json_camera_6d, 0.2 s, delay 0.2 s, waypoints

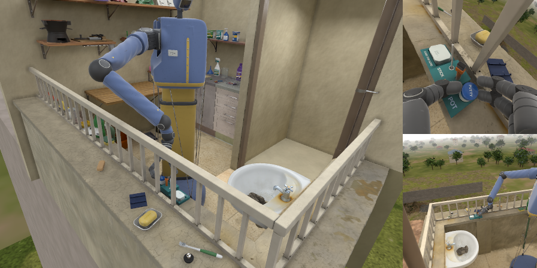R -217 254 1327, -8 93 -35, -96 -17 -24, 26, tips 0 -26 158, 15 22 160, -15 24 161. Base. Camera 1693, 5 -90 -43
{"arm": {"position": [-0.217, 0.254, 1.327], "rotation": [0.282, -0.311, -0.908, -0.956, -0.173, -0.237], "gripper": 0.026, "thumb": [0.000, -0.026, 0.158], "index": [0.015, 0.022, 0.160], "middle": [-0.015, 0.024, 0.161]}, "base": [0.000, 0.000, 0.000]}

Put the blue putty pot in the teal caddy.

{"arm": {"position": [-0.217, 0.259, 1.329], "rotation": [0.287, -0.309, -0.907, -0.954, -0.178, -0.241], "gripper": 0.025, "thumb": [0.000, -0.024, 0.158], "index": [0.015, 0.021, 0.160], "middle": [-0.015, 0.021, 0.159]}, "base": [0.000, 0.000, 0.000]}
